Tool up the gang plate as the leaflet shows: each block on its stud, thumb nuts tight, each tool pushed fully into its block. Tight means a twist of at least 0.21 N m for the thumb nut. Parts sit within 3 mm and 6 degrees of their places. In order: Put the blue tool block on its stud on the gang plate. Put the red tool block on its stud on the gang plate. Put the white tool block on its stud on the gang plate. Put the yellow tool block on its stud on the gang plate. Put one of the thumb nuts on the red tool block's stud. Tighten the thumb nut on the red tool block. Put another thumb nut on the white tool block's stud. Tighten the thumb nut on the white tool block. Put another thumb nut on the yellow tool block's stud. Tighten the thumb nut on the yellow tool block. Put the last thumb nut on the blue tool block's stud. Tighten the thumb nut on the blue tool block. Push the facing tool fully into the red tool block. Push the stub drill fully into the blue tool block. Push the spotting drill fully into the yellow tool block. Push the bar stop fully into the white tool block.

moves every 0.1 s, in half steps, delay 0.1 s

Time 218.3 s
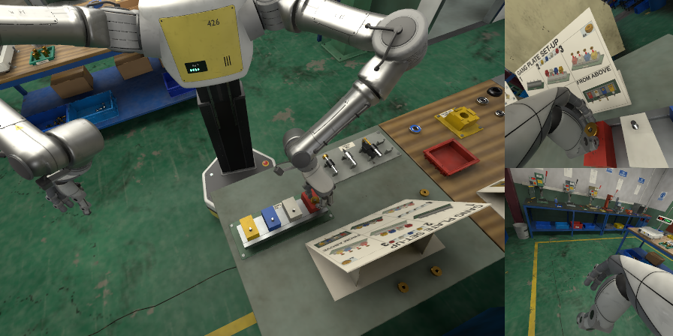C557 R375635315494593463405507532051t513517634i526584635m507584636r489543571e344543366 L537693342501600501436500577021t515469634i525432635m506432635r489454560e575582385

L502498504498582501500t499484496
L502498504499556503500t499492498i500504499m500503499
L502498504499528503500t500501500i500501500m500501500
Li500499500m500499500
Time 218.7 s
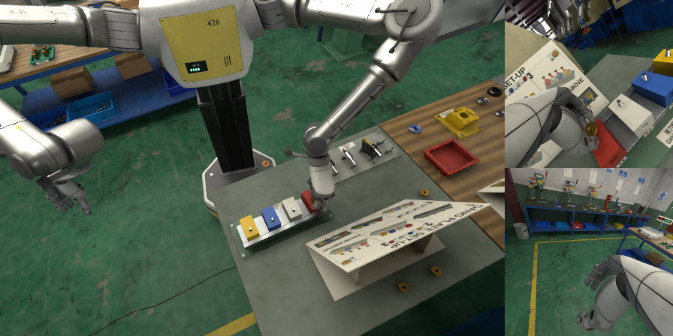C557 R375635315494593463405507532051t513517634i526584635m507584636r489543571e344543366 L537693342501600500484500599022t515470634i526431635m506432635r489454560e582575393

L499498503t500501500
L499496503i500499500m500499500
L499492503t500501500i500499500m500498500e493488494
L499492503500484500500t499503500i500497500m500496500
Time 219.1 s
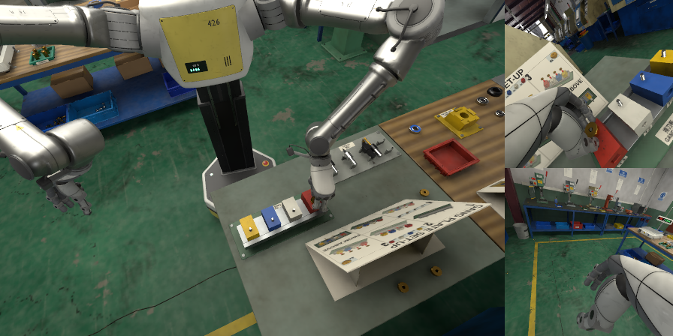C557 R375635315494593463405507532051t513517634i526584635m507584636r489543571e344543366 L537693343501600500484500599025t515471634i526429635m506431635r489454560e582575394

L499494503500458500500m500497500
L499498503500430500500m500497500r500501502
L498500501500408500500i500498500m500498500r500502505e461538453
L498500501500394500500m500498500r500503507
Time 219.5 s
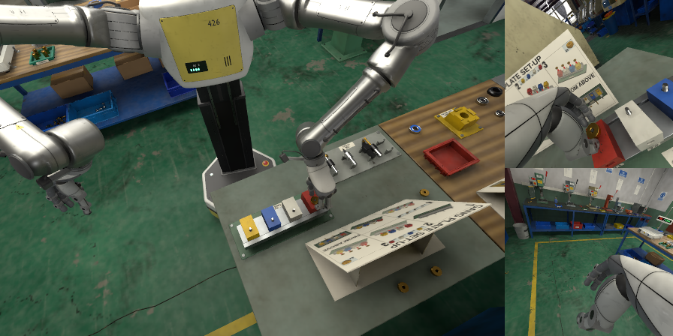C557 R375635316494593463405507532051t513517634i526584635m507584636r489543571e344543366 L537692343500600500450500586031t515474634i526427635m506427635r489454561e579577390

L498500501501390497500r500502507
L499500503501390497500r500501506
L499498503499388498500
L500500504500388500500
